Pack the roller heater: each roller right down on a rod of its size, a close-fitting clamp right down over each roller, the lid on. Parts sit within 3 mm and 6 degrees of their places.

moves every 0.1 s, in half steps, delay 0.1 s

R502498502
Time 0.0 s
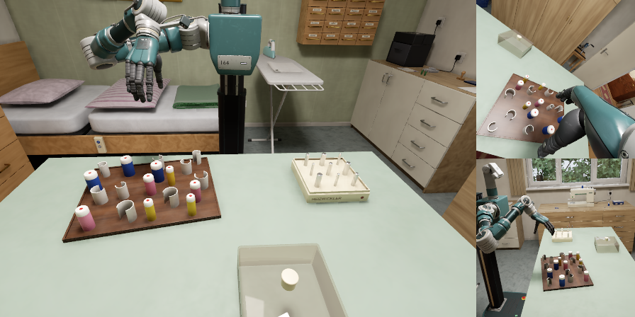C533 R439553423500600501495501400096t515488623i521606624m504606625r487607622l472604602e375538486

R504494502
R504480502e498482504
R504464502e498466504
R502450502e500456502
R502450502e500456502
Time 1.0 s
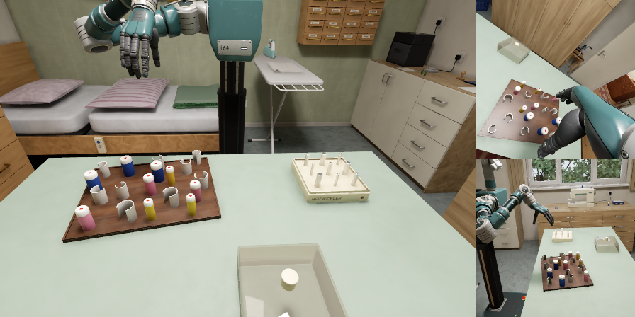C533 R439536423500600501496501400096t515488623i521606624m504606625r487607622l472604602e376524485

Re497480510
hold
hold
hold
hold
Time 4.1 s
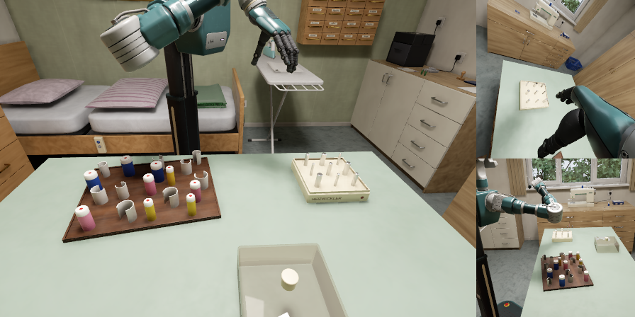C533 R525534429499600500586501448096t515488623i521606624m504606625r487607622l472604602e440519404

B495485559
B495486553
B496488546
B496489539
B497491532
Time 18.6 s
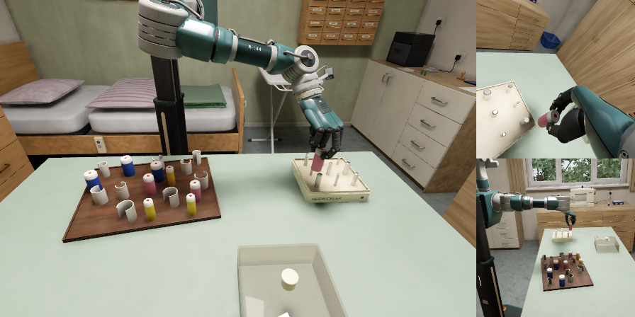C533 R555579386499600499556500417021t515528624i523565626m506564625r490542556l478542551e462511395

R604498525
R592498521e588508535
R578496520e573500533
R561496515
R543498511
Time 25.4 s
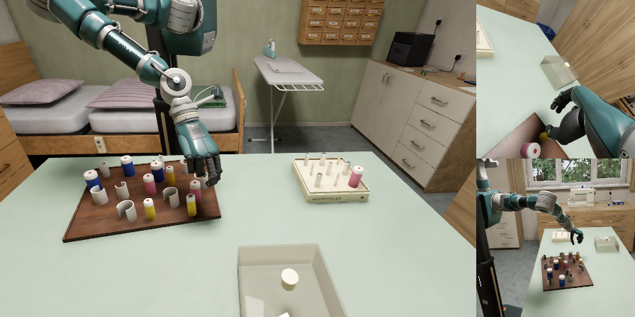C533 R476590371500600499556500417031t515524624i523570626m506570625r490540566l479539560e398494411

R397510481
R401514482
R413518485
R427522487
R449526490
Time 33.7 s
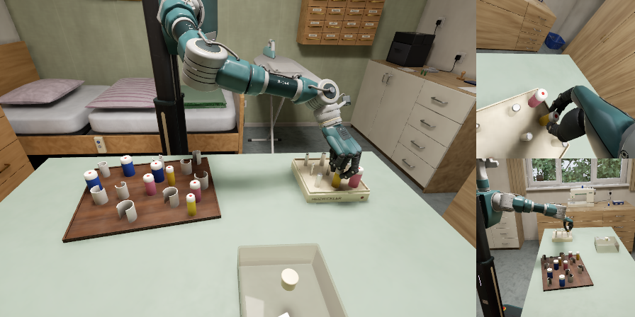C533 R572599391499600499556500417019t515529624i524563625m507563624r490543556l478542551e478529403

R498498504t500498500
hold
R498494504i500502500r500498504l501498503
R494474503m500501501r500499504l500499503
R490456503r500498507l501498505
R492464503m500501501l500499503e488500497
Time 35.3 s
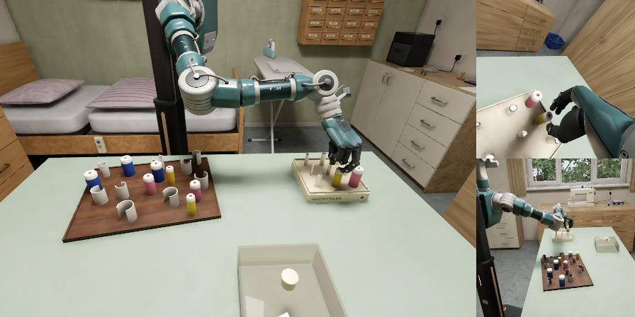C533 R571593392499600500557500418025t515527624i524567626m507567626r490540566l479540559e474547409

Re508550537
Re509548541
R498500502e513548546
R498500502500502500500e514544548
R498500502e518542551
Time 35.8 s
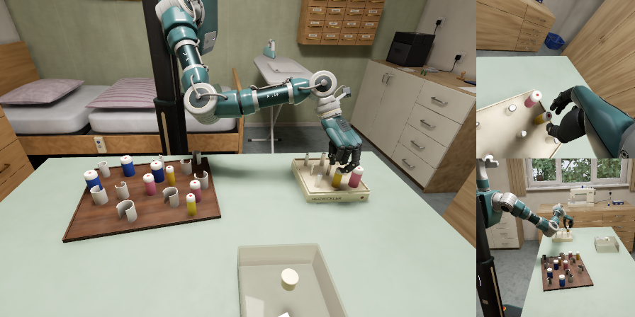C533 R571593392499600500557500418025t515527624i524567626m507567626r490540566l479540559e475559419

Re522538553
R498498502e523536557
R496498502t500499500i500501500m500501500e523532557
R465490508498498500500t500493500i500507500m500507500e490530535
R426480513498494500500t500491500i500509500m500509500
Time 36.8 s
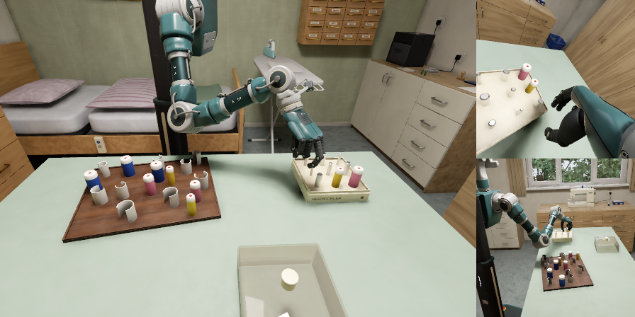C533 R544590395500600500562500421043t515518624i524576626m507576626r490540566l479540559e459577434

R389498519500490500500
R387498518500492502500
R387498518500492502500
R389498519502492502500
R389498519502492500500
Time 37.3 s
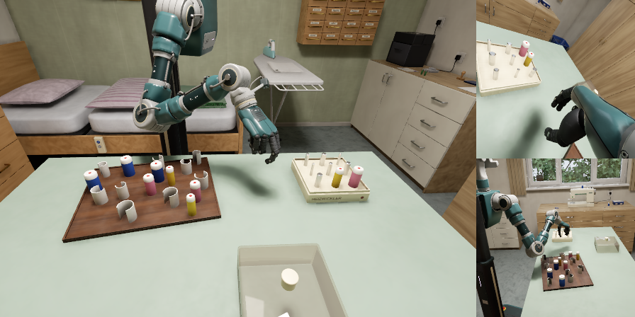C533 R514589399500600499568499427043t515518624i524576626m507576626r490540566l479540559e430578439

R389500519500492500500
R387500518500490502500
R389500519500490502500
R389498517500492502500
R391498517500492502500
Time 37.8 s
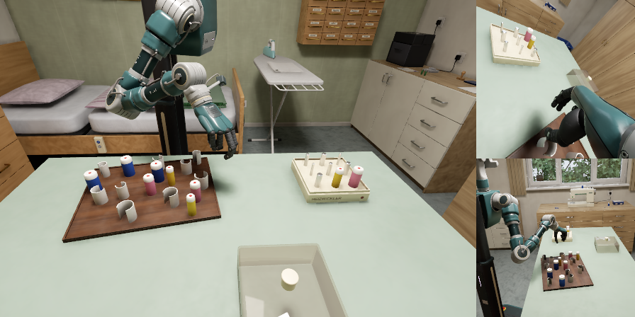C533 R485589403500600499574500432043t515518624i524576626m507576626r490540566l479540559e402572454

R391500517500492500500
R391502517500492500500
R391500517500492502500
R391502517500492502500e453444585
R391504517502492500500e487476591
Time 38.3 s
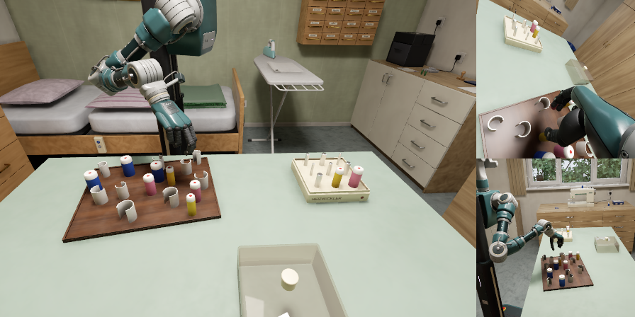C533 R456589407499600499579500438043t515518624i524576626m507576626r490540566l479540559e381558476

R391506517502492500500e507494588
R395508519500490500500e485458571
R395510517500490502500e454410547
R395512515500492502500e463418538
R406516513500492500500e490462533
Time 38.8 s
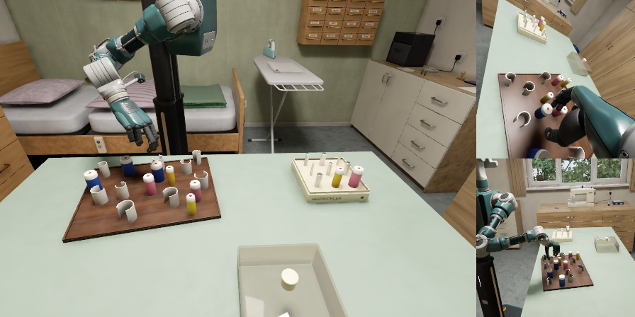C533 R427590411499600500583501444043t515518624i524576626m507576626r490540566l479540559e375545497

R422522513500494500500e505492527
R444526509500494502500
R465528508
R483520504
R496510503
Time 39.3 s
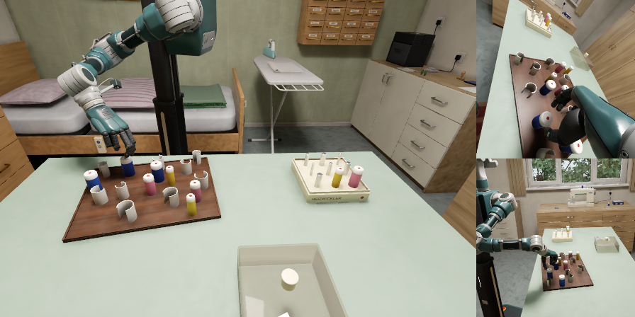C533 R410597413499600499586501448043t515518624i524576626m507576626r490540566l479540559e375541503

hold
hold
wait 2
R504498500
R506500499
hold
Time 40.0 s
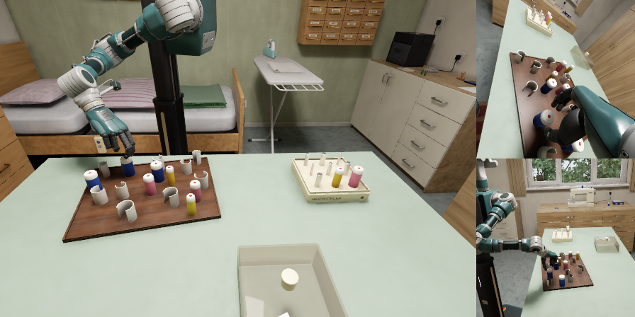C533 R410597413499600500586501448043t515518624i524576626m507576626r490540566l479540559e375541503

R504500498
R502498500
hold
R502500502
R506502501500498500500
R510508499e495498489
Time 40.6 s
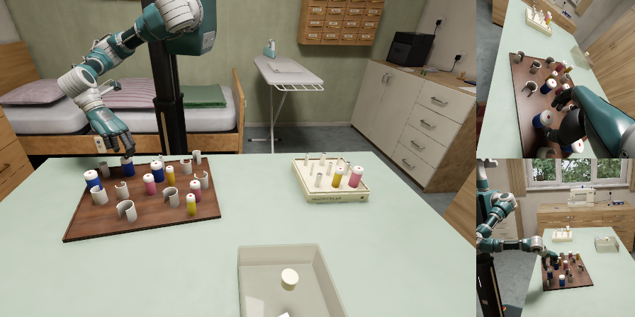C533 R410597412499600500586501448043t515518624i524576626m507576626r490540566l479540559e375541503

R508516499502498500500e494496487
R506522501e495498489
R504526500e497500492
R502524500e499500494
R502518502e498500496
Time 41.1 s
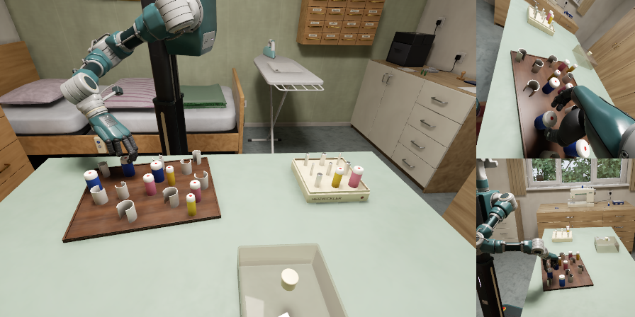C533 R411602412499600501586501449043t515518624i524576626m507576626r490540566l479540559e374541501

R502512502e498500496
hold
R502500500
Rt500502500i500498500m500498500
Rt500506500i500493500m500494500
Ri500494500
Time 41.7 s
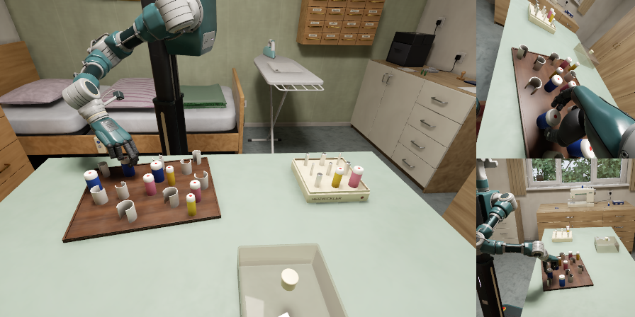C533 R411605412499600501586501449042t515518624i524576626m507575626r490540566l479540559e374541500

Rt500505500i500494500m500494500
Rt500504500i500495500m500495500
Rt501500500i500498500m500499500
Rt501504499i500498499m500498499r500500499
Rt501509498i499496499m500497498r500500497l500500498
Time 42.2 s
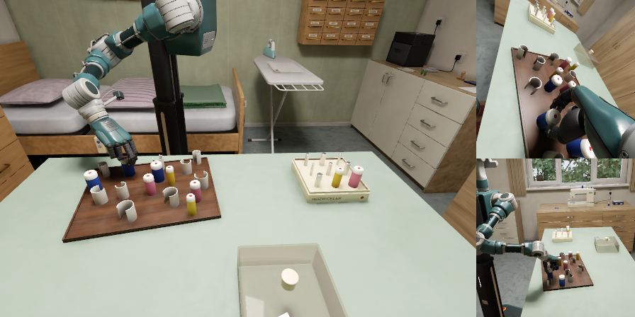C533 R411605412499600500586501449030t515523625i524568626m507568626r490540566l479540559e374541500

Rt501512497i499495498m499495498
R504482502r500500497l501500497e502502502
R506458501t500512498i499493499m500495499r500500497e502500504
R516432500t500511498l501500498e500498502
R529416497i499493499r500500497l500500498e497498494
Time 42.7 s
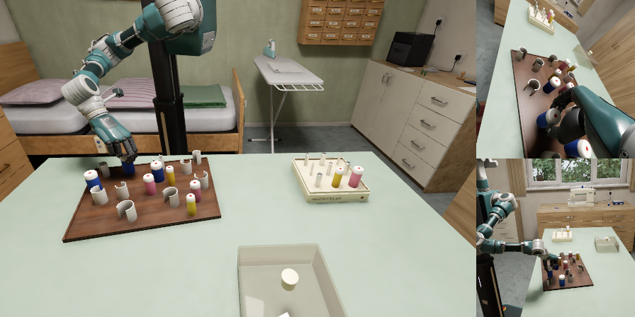C533 R412601412499600500586501449028t515525624i524569625m506567625r490540562l479540556e374541501

R551416492m500495498l500500498e492500479
R574426489e493508461
R590442485r500501497l500501498e509542447
R601458482e528578435
R605474481e550600423
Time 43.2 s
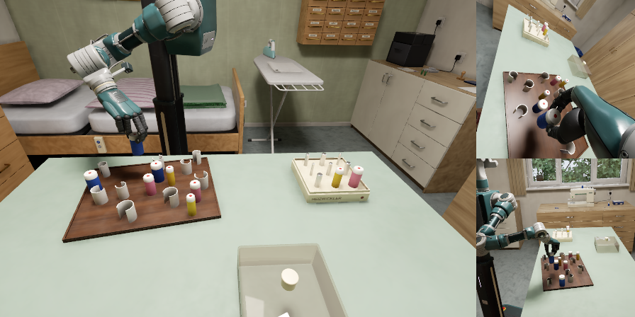C533 R426582410499600500586501449027t514525624i524568626m506567625r490540559l479540553e374544494

R607482481r500501499l500501499e561596417
R609490481e551570414
R611494481498500500500e539542410
R611498483r499501499
R611498485
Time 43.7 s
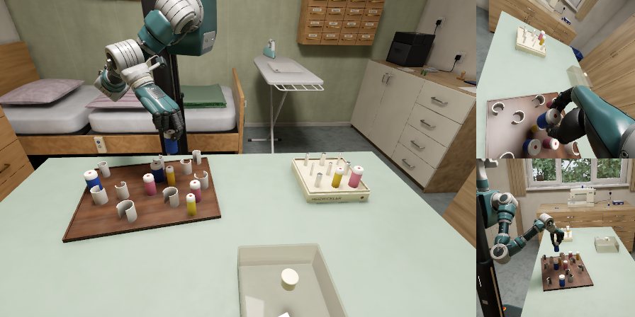C533 R454578404499600500586501449027t514525624i524568626m506567625r490542557l478542552e387564472

R610500487
R612500487
R612498489500500498500
R612498491
R611500495e576510423
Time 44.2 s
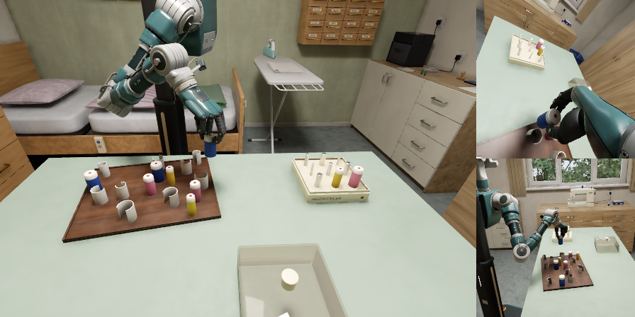C533 R483578401499600500586501449027t514525624i524568626m506567625r490542556l478542551e400568448

R611498497e581506429
R611498499
R611498501
R610498503
R610498505
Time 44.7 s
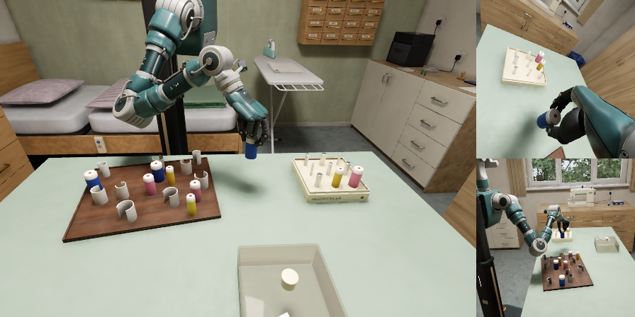C533 R512578400499600500586501449027t514525624i524568626m506567625r490542556l478542551e422569429

R610498507
R609498511
R609498513e604502490
R609498515
R611498518
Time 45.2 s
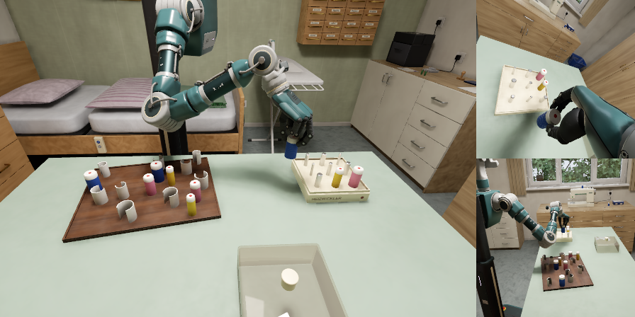C533 R541578401498600499586501449027t514525624i524568626m506567625r490542556l478542551e448567420

R609498517
R609498517
R607498517
R599498516
R585500514
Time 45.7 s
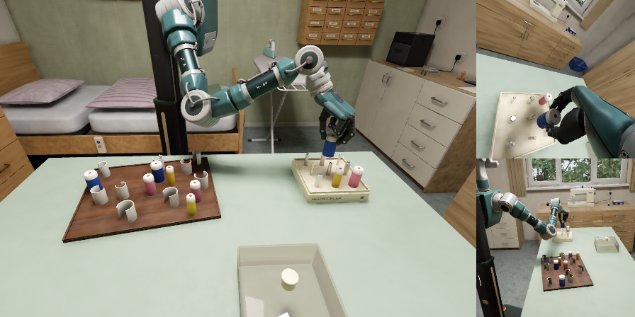C533 R570578404498600499586501449027t514525624i524568626m506567625r490542556l478542551e475564424

R569500514
R553500512
R531498510
R511498505
hold
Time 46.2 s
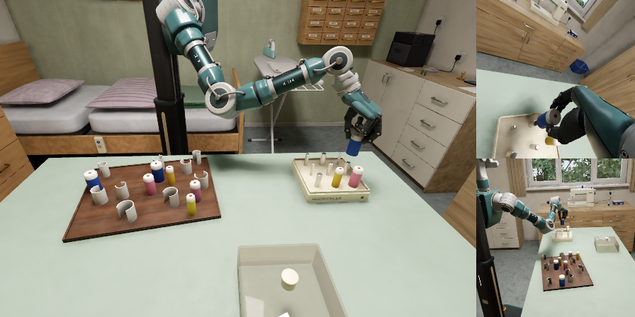C533 R586578406499600499586501449027t514525624i524568626m506567625r490542556l478542551e489560428

Rt502511497m500496499r500501499l500500499
hold
hold
R498498504
R495498505
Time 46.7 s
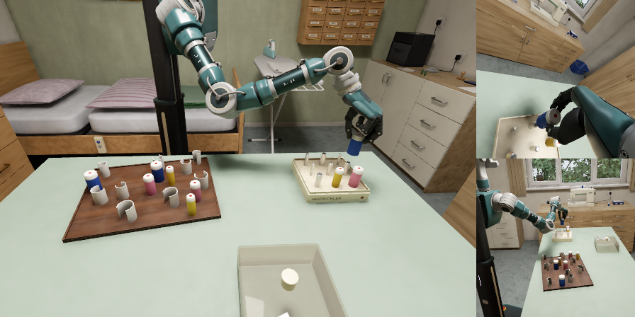C533 R587578406499600499586500449028t515525624i524568626m506567625r490543556l478542551e490560428

R495498505
hold
hold
R498516504
R498534504
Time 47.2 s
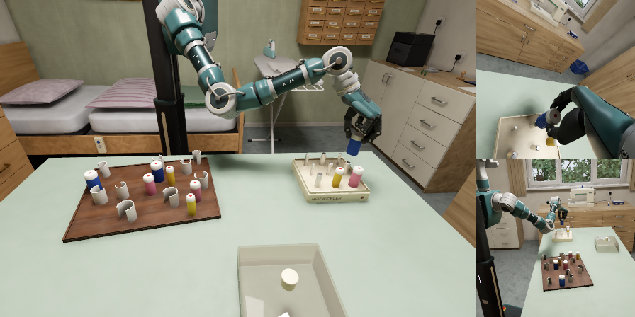C533 R586578407499600499586500449028t515525624i524568626m507567625r490543556l478542551e489560428

R498540504
R500532504
R500524504
R500520504
R498524502
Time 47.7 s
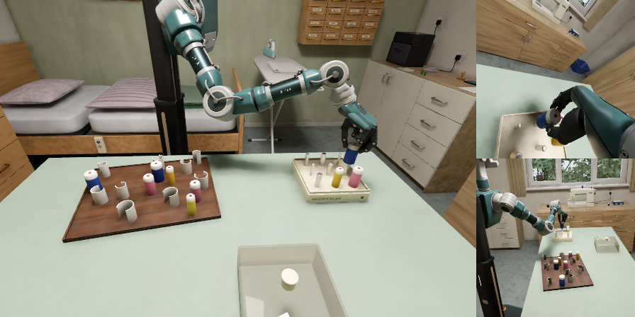C533 R586587407499600499586501449028t515525624i524568626m507567625r490543556l478542551e487563430

R498532502
R498538502
R498538502
R498532502
R498522502
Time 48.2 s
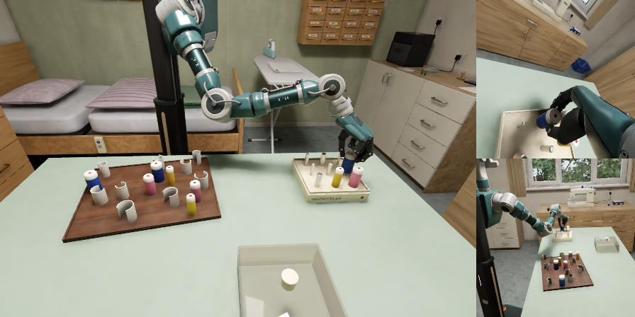C533 R586596407499600499586501449028t515525624i524568626m507567625r490543556l478542551e485566432

hold
R498502502
hold
hold
Rt500508498i499495498m500497499
Rt500503500i500498500m500499500
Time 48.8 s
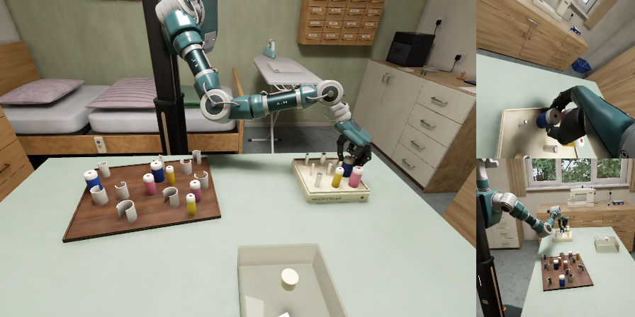C533 R586599407499600499586500449028t515525624i524568626m506567625r490543556l478542551e485566432

Rt500499500i500501500m500501500
R500500504t500499500i500502500m500502500
Rt500498500i500502500m500502500
Rt500498500i500503500m500503500
Rt500497500m500503500
Rt500499500i500503500m500503500r500499502l500499501
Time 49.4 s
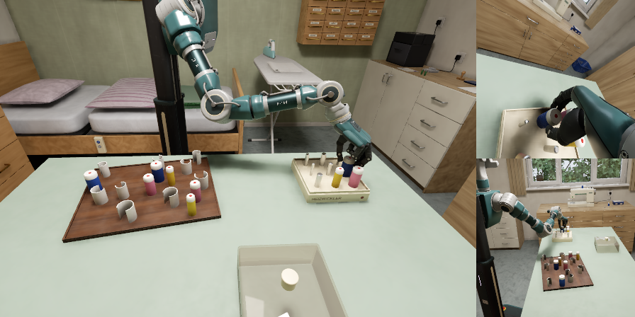C533 R586599407499600499586500449033t515522624i524571626m507570625r490543556l478542551e485566432

R498494502r501497503l501498505
R494476499i500501500r500499505l501499504
R484456496t500503500i500497500m500497500r500499509l501499507
R455454488t501504500m500498500r500499507
R424468479t500502500m500498500
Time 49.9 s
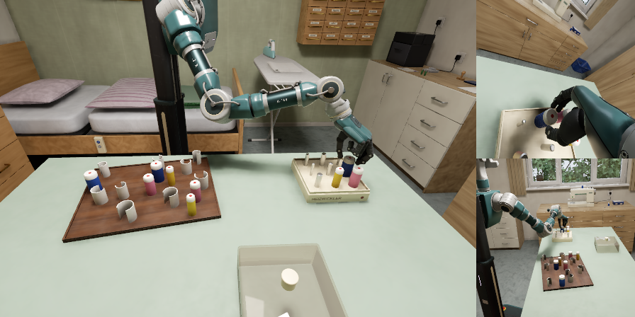C533 R585595406499600499586500449036t515522624i524573626m507572625r490541561l478540556e484566431

R403480470t500503500i500498500m500498500r500500501
R397488469t500499500i500499500m500499500l500500501
R397494469t500499500
R397498469t500499500
R397500469
